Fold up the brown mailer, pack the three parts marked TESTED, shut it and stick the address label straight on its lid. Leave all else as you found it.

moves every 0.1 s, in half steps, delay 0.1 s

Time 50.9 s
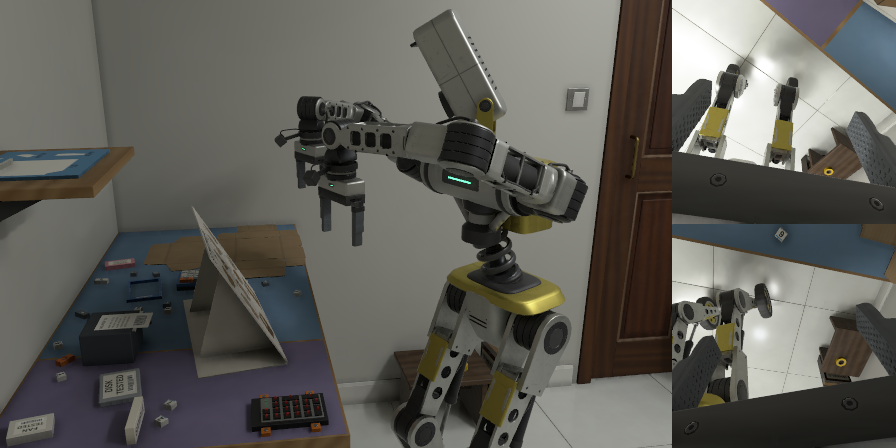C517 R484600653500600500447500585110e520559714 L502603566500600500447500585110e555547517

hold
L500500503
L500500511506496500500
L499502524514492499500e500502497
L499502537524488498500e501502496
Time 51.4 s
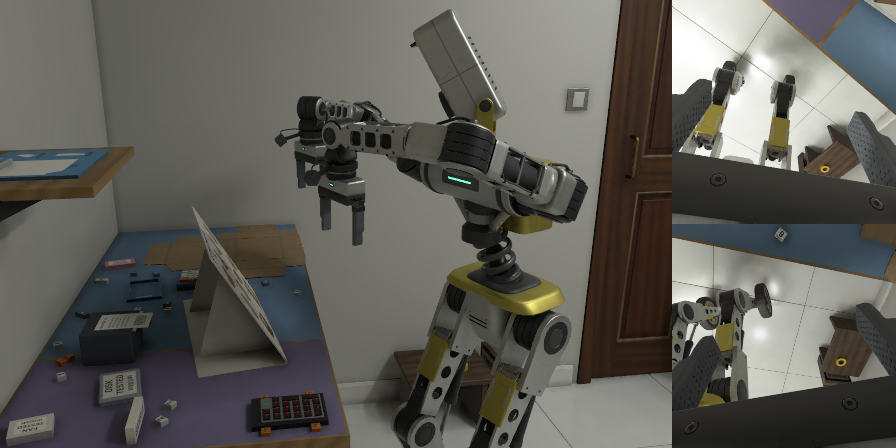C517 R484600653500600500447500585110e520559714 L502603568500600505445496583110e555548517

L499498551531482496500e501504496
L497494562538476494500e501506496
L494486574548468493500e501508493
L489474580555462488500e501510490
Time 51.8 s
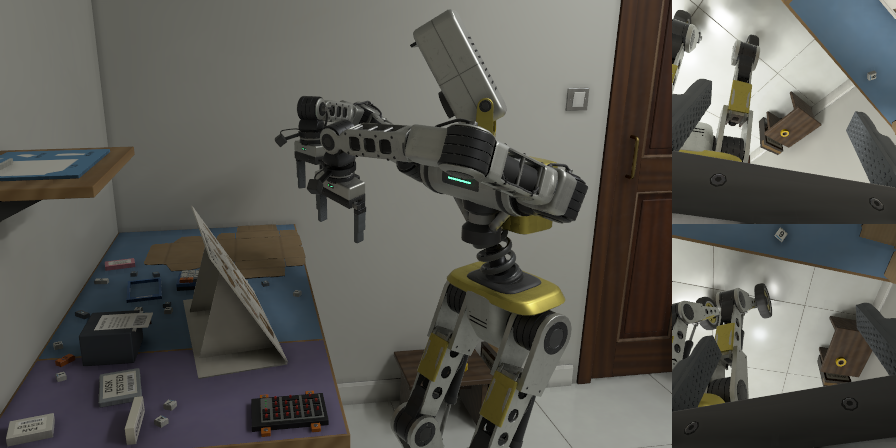C517 R484600653500600500447500585110e520559714 L501602582500594534430476567110e556549516

L480460583560454485500e500510492
L469446583566448479500e501510490
L457432575570442472500e501512490
L443420559572436466500e501514490
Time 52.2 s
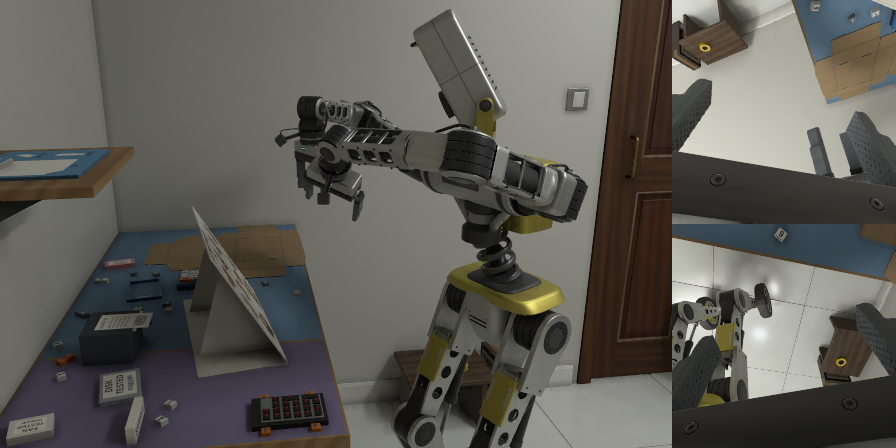C517 R484600653500600500447500585110e520559714 L496592598494573569410466528110e556550515

L429414538575430460500e504514487
L414412513578426455500e502518486
L400420484579426450500e501518487
L394434456579424445500e502514489
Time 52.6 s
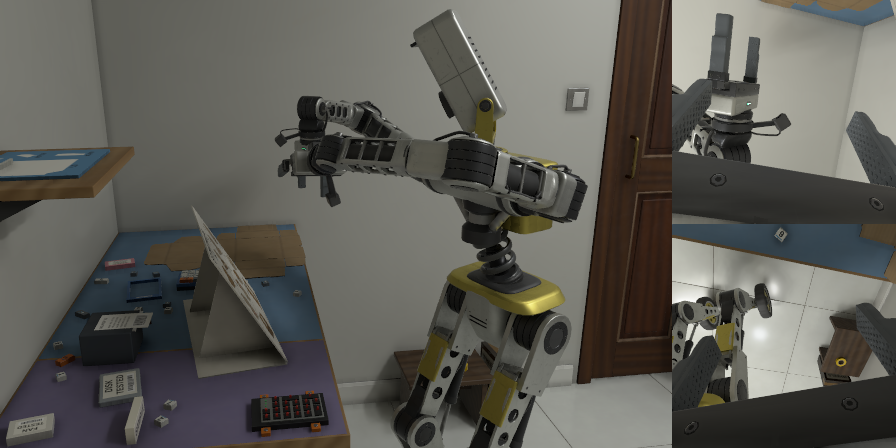C517 R484600653500600500447500585110e520559714 L476572603461527588409507458110e556554512

L393456430577424441500e502516489
L396480409574424441500e502516489
L405506393573426439500
L421530385570428439500
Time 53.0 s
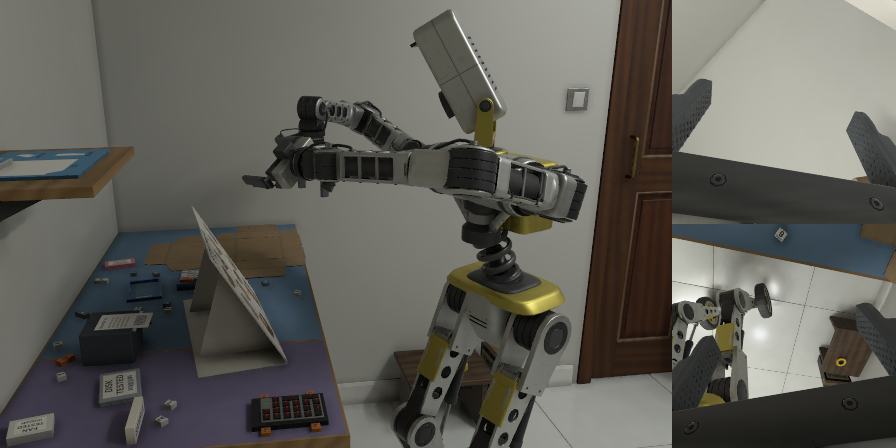C517 R484600653500600500447500585110e520559714 L456566587427509568452564440110e556556511

L441552385564430440500e503514491
L461568390559434443500
L479580399553440446500
L495582411548444449500
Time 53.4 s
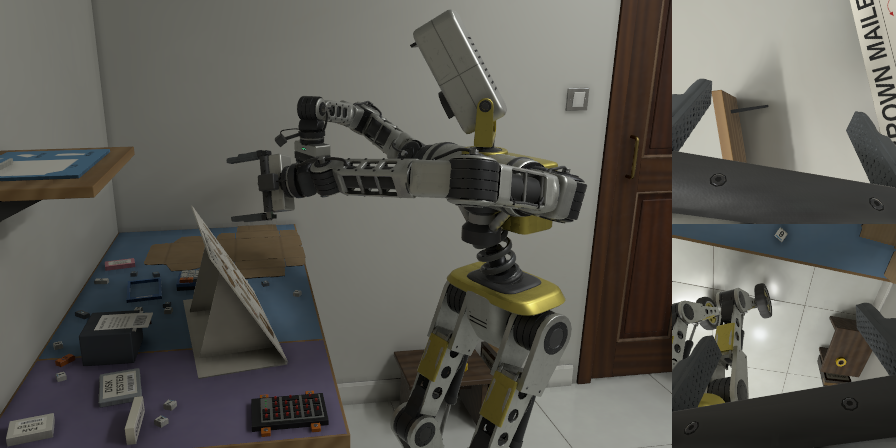C517 R484600653500600500447500585110e520559714 L444581560407526527521595478110e557560508

L509580426541450453500
R500500500 L519574441532456459500
L524564454527464465500
L523552467522472471500
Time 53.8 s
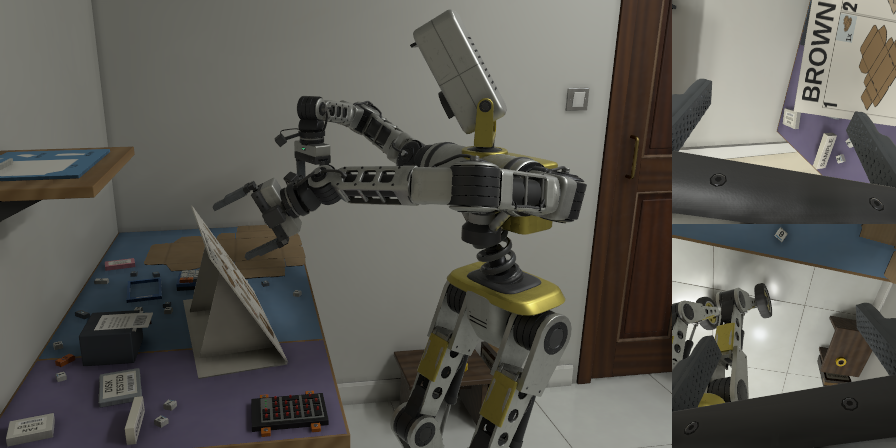C517 R484600653500600500447500585110e520559714 L448597546414551506551585516110e557563507

L517538475515478478500
L512524484509486487500e500498500
L507512493504494493500e501492501
hold
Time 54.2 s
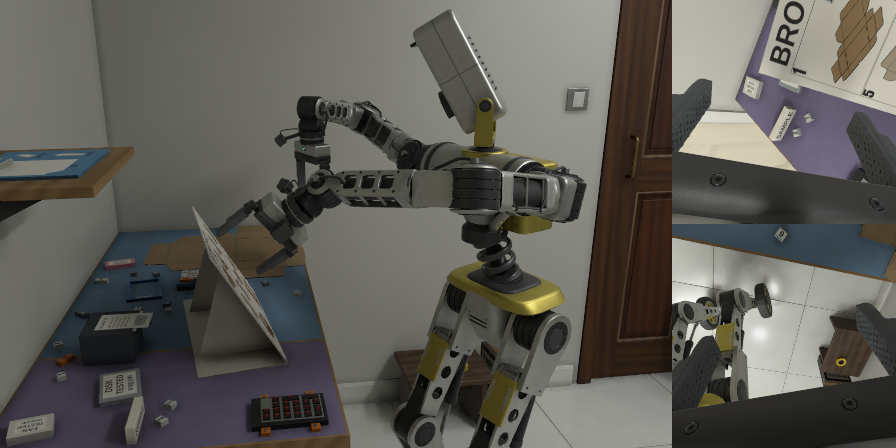C517 R484600653500600500447500585110e520559714 L451603542420560502558577529110e557563507

hold
hold
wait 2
R501500496499500499500
R504504487493502496500
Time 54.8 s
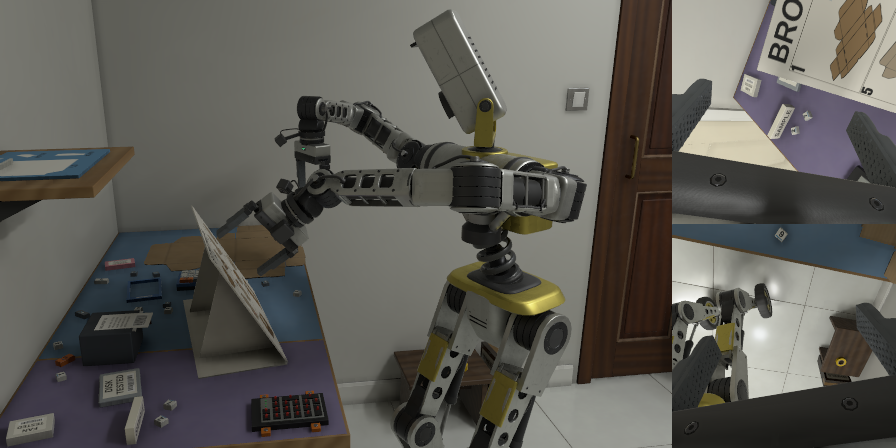C517 R484600653500600500447500585110e520559714 L451603542420560501558576528110e557562507

R509506473483504492500e500508503
R514506458474506490500e500510503
R519504444467508483500e496516502
R523500428458512477500
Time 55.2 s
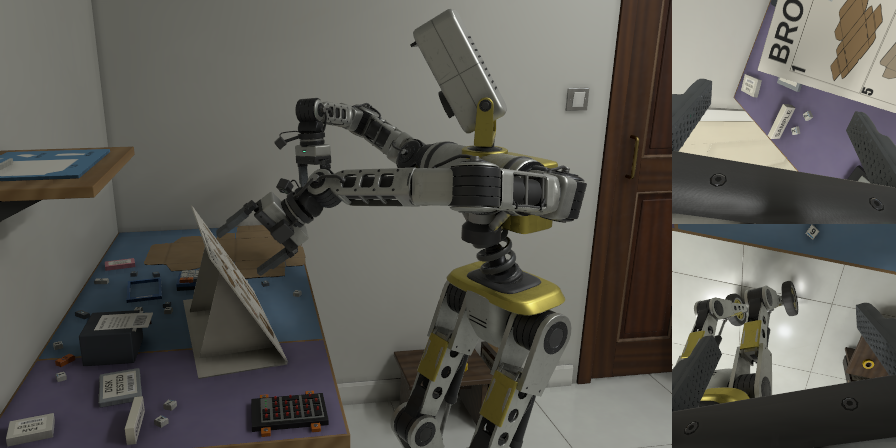C517 R487601643509598481452521585110e519562714 L451603542420560501558576528110e557562507

R525490414451516471500 L500500500
R526474404445520465500
R523456399440524458500e487532499
R516438395439528451500e481538496
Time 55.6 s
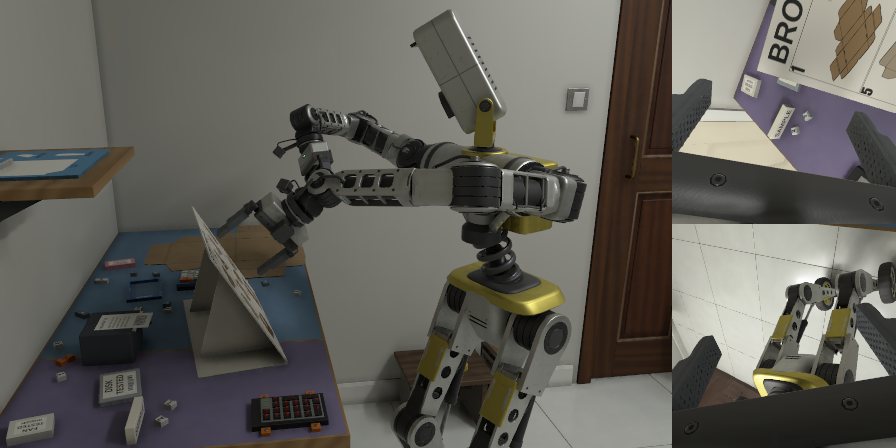C517 R492597626524581447472558576110e518567714 L451603542420560501558576528110e557562507

R506422396436530443500e480536495
R494408404438534434500e477532490
R474398413443536426500
R453398424446536417500
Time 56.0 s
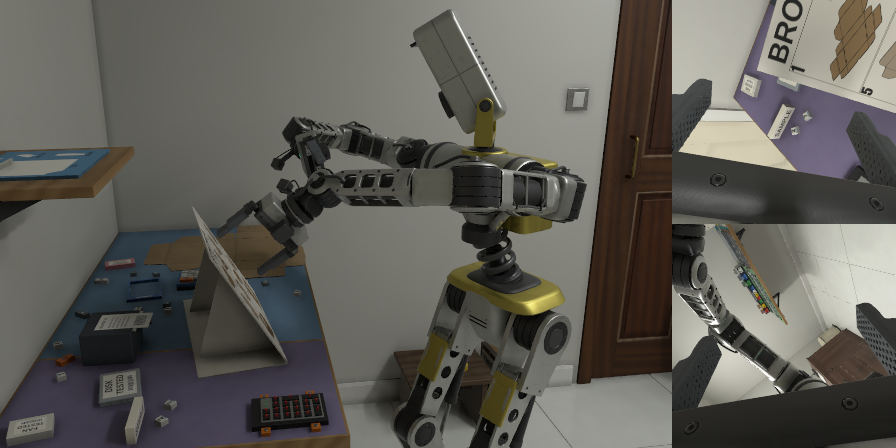C517 R493579604534534412522588542110e513575712 L451603542420560501558576528110e557562507

R432408435453538410500e467528477
R414426442463538405500e467516474 Le501496501
R403452448471536402500e463512469
R386476446479536390500e459508465
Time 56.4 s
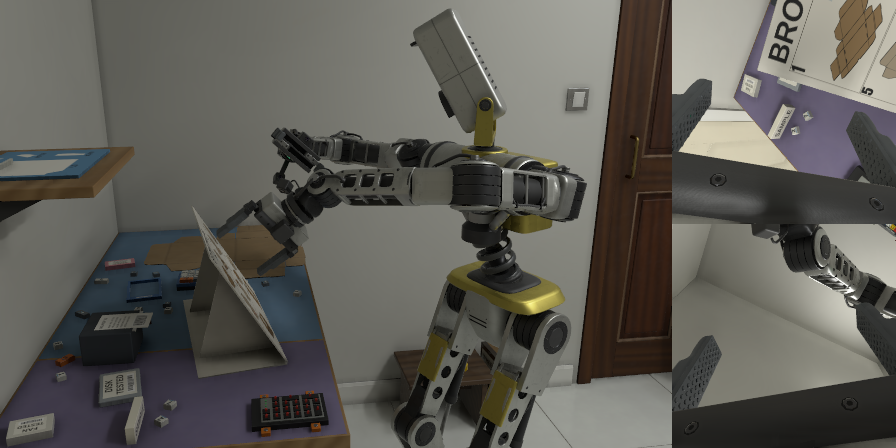C517 R475560589508483402586550499110e504582705 L451603543420560501558576528110e557562507

R391516447490532396500e460500463
R406548451499530401500e465494465 Le500510497
R421576456509530405500
R438596461516528409500
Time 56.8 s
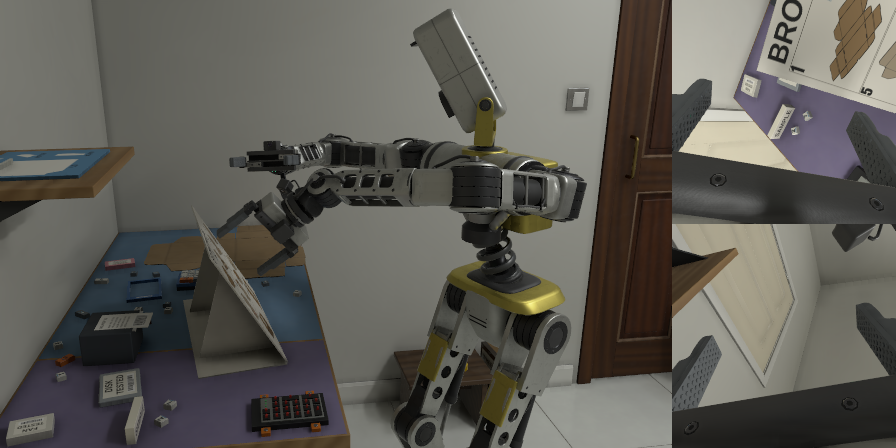C517 R456567579476486404597485479110e497581699 L451603543420560501558576528110e557562507

R456606470521528416500
R474612481527526424500
R488610492530524432500e479474470 Le499500501
R501602501532522439500e483470471
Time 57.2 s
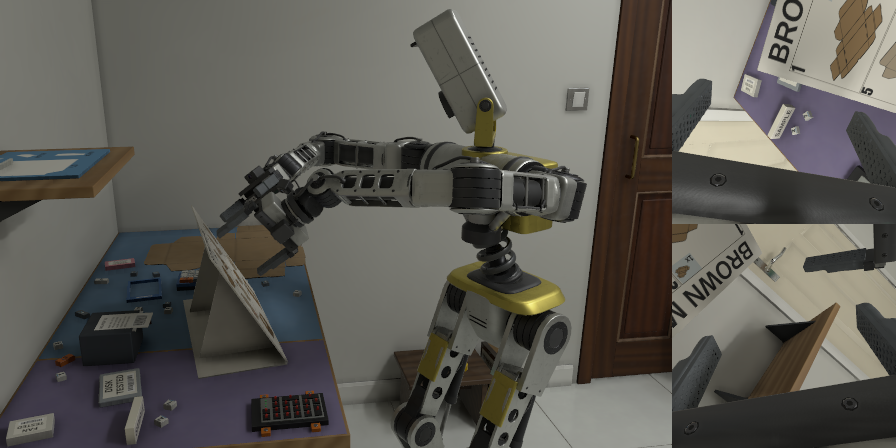C517 R447590573460523412565439454110e491578691 L451603542420560501558576528110e557563507

R509592511529520448500e488472478
R515578516528518458500e489480479
R515564519527516465500e491482481
R513550518522514471500e494482486
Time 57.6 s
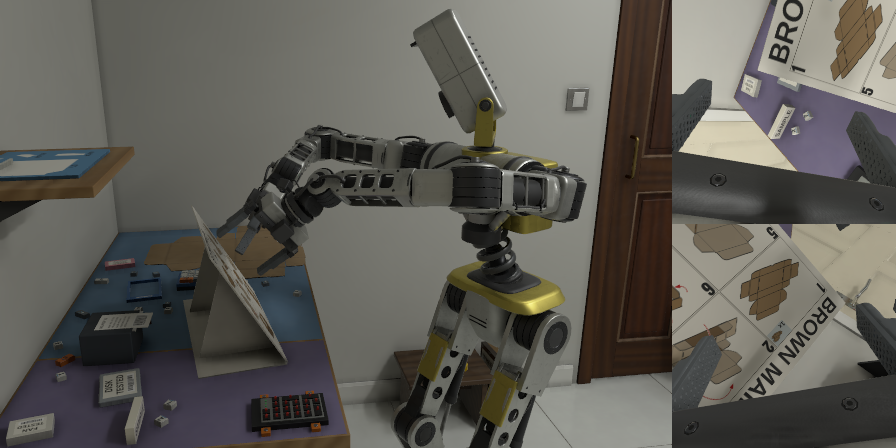C517 R450611576463560429529434430110e488572685 L451603542420560501558576528110e557562507

R512536517516510480500e497486492
R509522511511506488500
R504510504
R501502501501500499500
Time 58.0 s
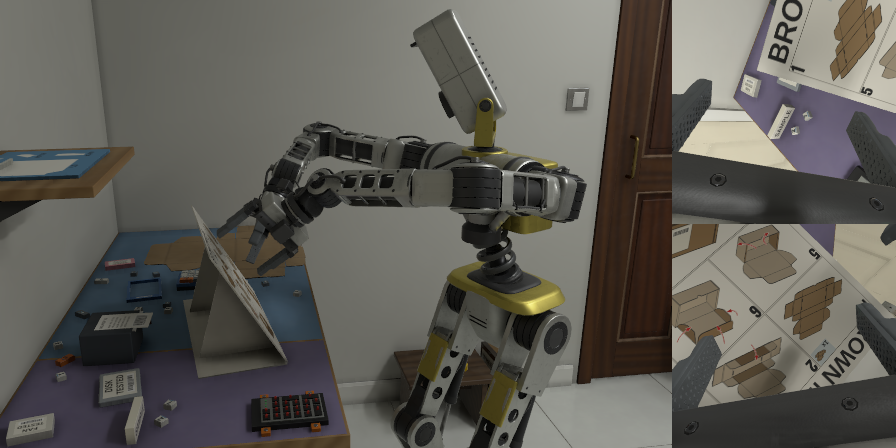C517 R452617579466569436518438424110e487570684 L451603542420560501558576528110e557563507

hold
hold
hold
R514510505510508493493 L524518495507486487500
R532520510519514482484 L549536488513472471500
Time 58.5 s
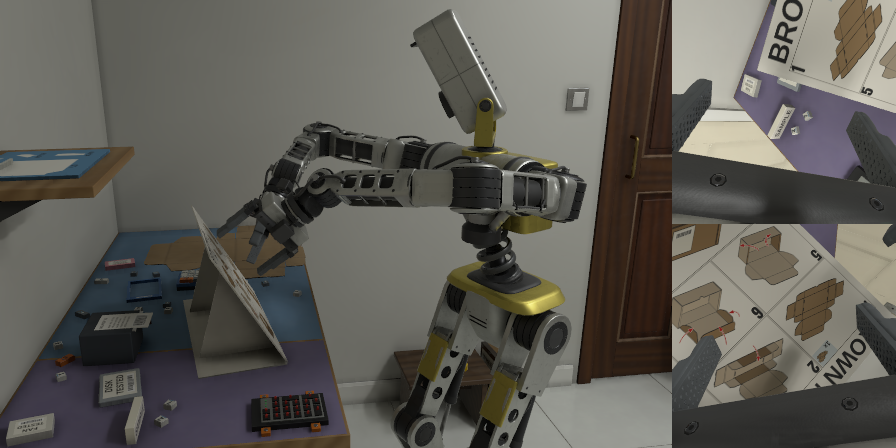C517 R452616579466569436518438424110e487570684 L451603542420560501558576528110e557563507

R544524511525516479500 L563544485517466464500
R547528514527518476491 L566548485517462461500
R549530515530520473500 L569552488518462460500e499498501
R552528515530522473490 L572550487520462458500e500498500
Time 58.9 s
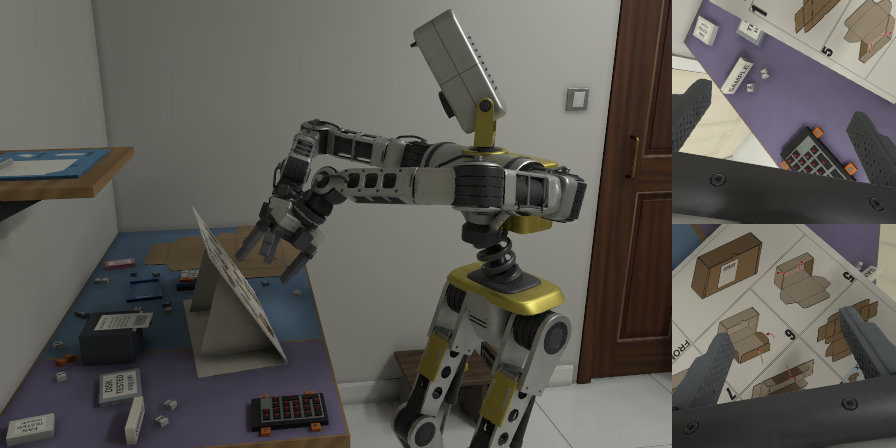C517 R462623582473586456496454411085e485566676 L465614539442581491565553555110e558562506

R552528515530520473500 L573548486520460458500
R552528515530520473491e490482452 L572548487518460460500
R552526515530520473500 L572548490517462458500
R552524515529520475494 L570546492517462458500
